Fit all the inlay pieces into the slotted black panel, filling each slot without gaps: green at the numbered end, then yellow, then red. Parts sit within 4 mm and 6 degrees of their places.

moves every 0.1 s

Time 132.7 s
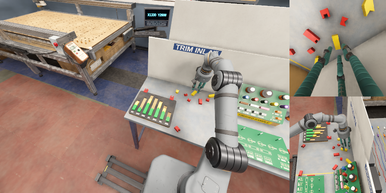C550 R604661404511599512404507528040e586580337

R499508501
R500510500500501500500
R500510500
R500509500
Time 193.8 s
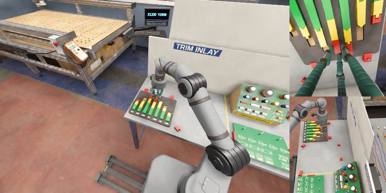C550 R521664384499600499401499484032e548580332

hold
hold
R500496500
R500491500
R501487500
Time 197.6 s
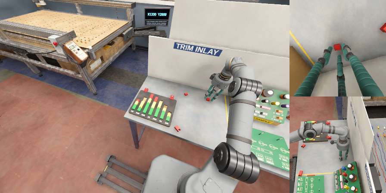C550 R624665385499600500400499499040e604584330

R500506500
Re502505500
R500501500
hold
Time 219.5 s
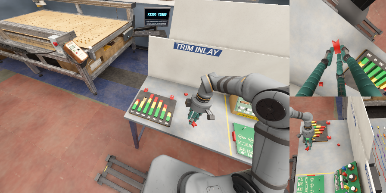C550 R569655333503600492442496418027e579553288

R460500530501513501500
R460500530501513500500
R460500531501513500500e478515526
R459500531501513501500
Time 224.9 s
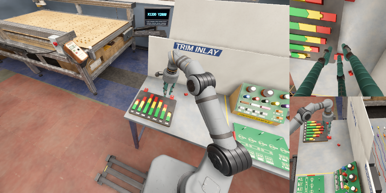C550 R542657389499600497459502591040e560581335

R552500506501545498500
R552500505501544498500
R551501505501544499500
R549501505501543499500e527508501
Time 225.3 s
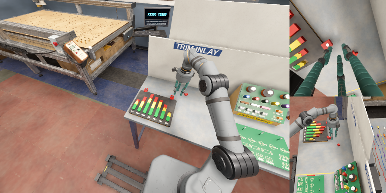C550 R565657392499600499526501596040e573582334

R544502505501538499500e524511501
R536504504501532499500
R525506502500522499500
R514506502500513499500
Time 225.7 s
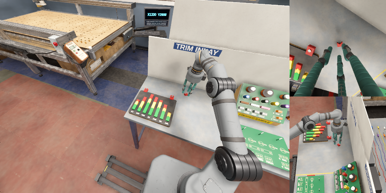C550 R581659393500600500569500573040e581586334

R506505502501506499500
hold
R500500499500500500500
hold
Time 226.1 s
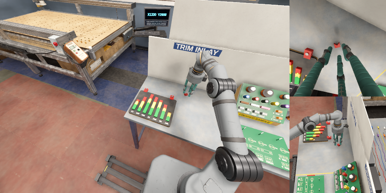C550 R583660394500600500573499569040e582587334

hold
hold
R500502500
R500504500
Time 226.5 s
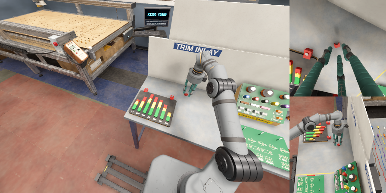C550 R583661394500600500573499569040e582587334

R500507500
R500510500
R500511500
R500510500
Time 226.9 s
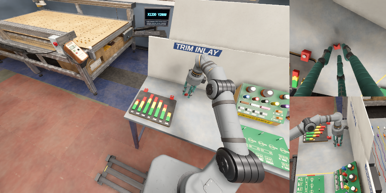C550 R583665393500600500573500569040e583589334

R500506500
hold
R500501500
R500501500500500500484
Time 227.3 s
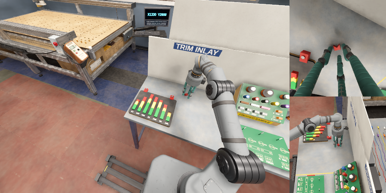C550 R583666393500600500573499569040e583590334

hold
hold
hold
hold
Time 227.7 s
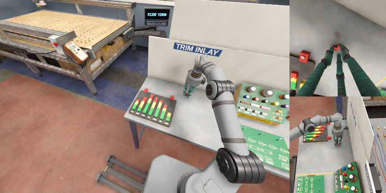C550 R583666393501600500573499569027e583590334

hold
R500499500
R500497500
R500494500
R500488500
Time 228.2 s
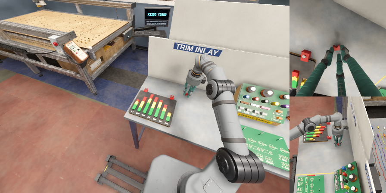C550 R583664393500600500573500569027e583589334

R500484500
R500486500
R500492500
hold
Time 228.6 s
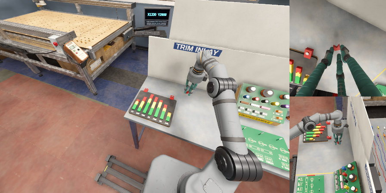C550 R583659393500600500573499569027e582586334

hold
hold
R498497497500496500500
R495495494500489500500
R489492486500476500500
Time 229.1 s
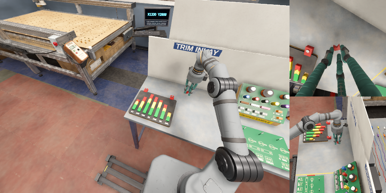C550 R582658392501600500567499574027e582585333

R483492478500463500500
R478494474500455500500
R476497472500451500500e493487473
R474499472500449501500e493488474
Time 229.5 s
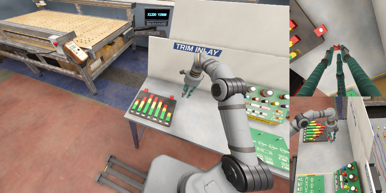C550 R573656381500600501508499600027e579578322

R474500472499448501500
R472500473499448500500
R470500474499448500500
R469500473499449500500
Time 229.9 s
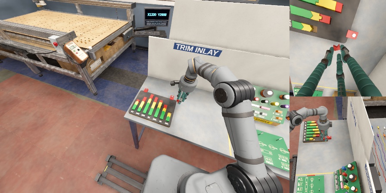C550 R561656369500600501434499575027e574571312

R470500473500449500500
R471500474500452500500
R472500476499456500500e488493486
R478502482499466500500e490499491
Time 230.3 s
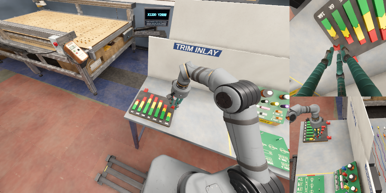C550 R548655358500600501401499512027e569565304

R485504487499477501500e494499495
R492505493499488501500
R497506497499495500500
R499505499
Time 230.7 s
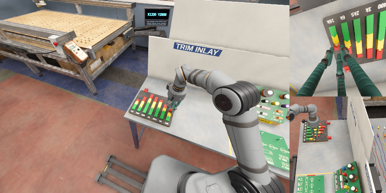C550 R544657354499600500401499489027e567565302

R499503500
R500501500
hold
hold
hold
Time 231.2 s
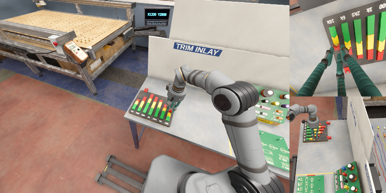C550 R543658354499600500401499489027e566566303

R500500500500498500500
R500501500500497500500
R500503500500498500500
R500506500500499500500
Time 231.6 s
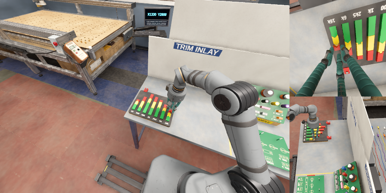C550 R544659354499600500401499485027e566566303

R500508500
R499508500
R500508500
R500507500
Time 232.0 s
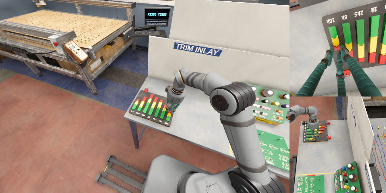C550 R543663354499600499401499485027e566567304

R500504500
hold
R500501500
hold
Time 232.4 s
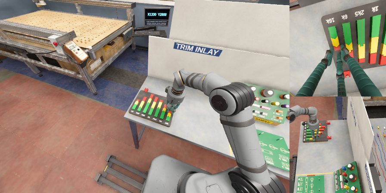C550 R543664354499600500401499485027e566568304

hold
hold
R501500500500500500505
hold
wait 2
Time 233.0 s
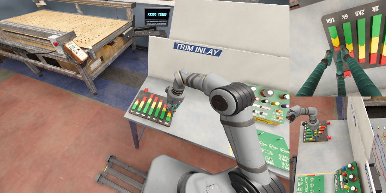C550 R544664354499600500401499485027e566568304

hold
hold
hold
hold
R500498500
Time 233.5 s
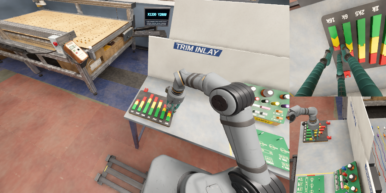C550 R544664354499600500401499485032e566568304

R500495500
R500489500
R499483501500500500540
R498478501500500500540
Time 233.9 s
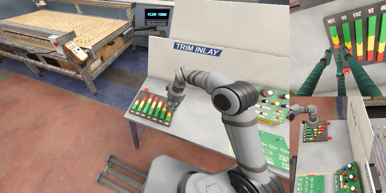C550 R543658354499600500401499485034e566566303

R495476503500500500540
R487476509500500500540
R477477516500500500540
R470477522499500500540
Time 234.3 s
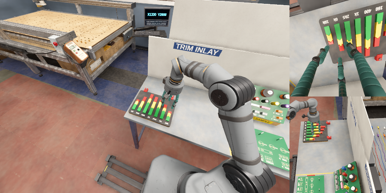C550 R536647359499600500401499485066e564563306

R465477525499500499540
R463478526500500499540
R464479526501500500540
R467483524501500500540
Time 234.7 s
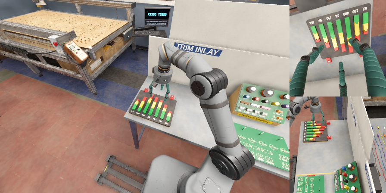C550 R521637371499600500401499485102e552565318

R471488521
R480493514
R490497507e490507509
R497499503
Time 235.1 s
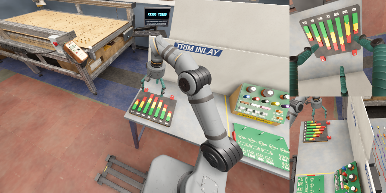C550 R513634376499600499401499485128e544568325

hold
hold
hold
hold
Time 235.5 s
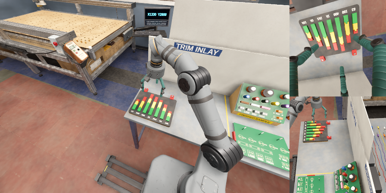C550 R513634376499600500401499485128e543568325

hold
hold
hold
hold
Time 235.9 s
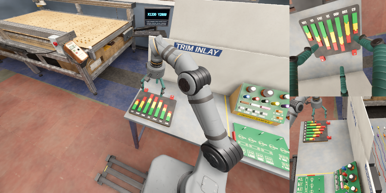C550 R513634376499600500401499485128e543568325

hold
hold
hold
hold
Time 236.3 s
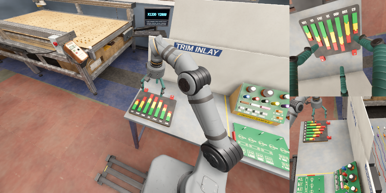C550 R513634376499600500401499485128e543568325

done
